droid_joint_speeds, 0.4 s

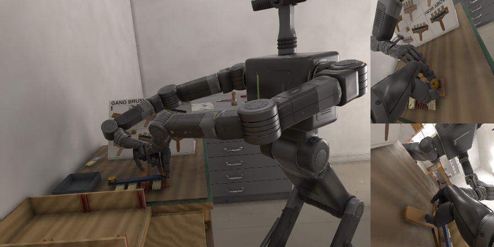R joints 76 44 -95 43 144 -104 -146, 461 -310 46, 1 47 -88, -72 61 32, 19, tips 14 23 124, 15 71 125, 6 43 74, -10 40 66, -21 39 60. L joints 80 -3 -90 63 103 -55 -40, 447 -180 64, 0 1 -100, 14 99 1, 33, tips 15 -23 125, 24 -71 126, 7 -71 126, -10 -41 66, -22 -39 59. Torso joints 330. Base. Camera 822 660 473, -48 -84 -25, -85 52 -10

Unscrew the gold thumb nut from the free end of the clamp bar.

[0.00, 0.00, 0.00, 0.01, 0.00, 0.01, 0.01, 0.69, -0.005, -0.003, -0.004, 0.000, 0.000, 0.000, 0.000, 0.000, 0.000, 0.000, 0.000, 0.000, 0.000, 0.000, 0.000, -0.05, -0.27, 0.18, -0.58, 0.22, -0.56, -0.99, 0.65, 0.000, 0.000, 0.000, 0.000, 0.000, 0.000, 0.000, 0.000, 0.000, 0.000, 0.000, 0.000, 0.000, 0.000, 0.000, 0.000, 0.000, 0.000, 0.000]
